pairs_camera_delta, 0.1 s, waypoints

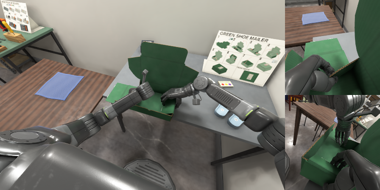R 162 61 681, -9 68 73, -94 -30 16, 53, tips 16 13 124, 22 79 125, 5 84 125, -12 81 121, -27 76 109. L -21 -8 755, 33 16 93, 94 5 -34, 0, tips 19 -43 123, 20 -56 125, 5 -56 125, -12 -46 119, -28 -53 109. Base. Head 20 51. Camera 625, -1 -62 -79

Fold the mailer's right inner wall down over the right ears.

R: position x=+7 y=+4 z=-2 rotation rx=-1.5 ry=+1.5 rz=-1.1 grip=+1 thumb thumb_x=+0 thumb_y=-1 thumb_z=+0 index index_x=+0 index_y=+1 index_z=+0 middle middle_x=+0 middle_y=+1 middle_z=+0 ring ring_x=+0 ring_y=+1 ring_z=+0 little little_x=+0 little_y=+1 little_z=+0 | L: position x=+1 y=+8 z=+8 rotation rx=-1.3 ry=+0.4 rz=+0.5 thumb thumb_x=+2 thumb_y=-37 thumb_z=-23 index index_x=+0 index_y=+22 index_z=-11 middle middle_x=+0 middle_y=+13 middle_z=-6 ring ring_x=+0 ring_y=+0 ring_z=+0 little little_x=+0 little_y=+0 little_z=+0 | base forward=+0 left=+0 turn_left=+0.0 | head pan=+0.1 tilt=-0.1
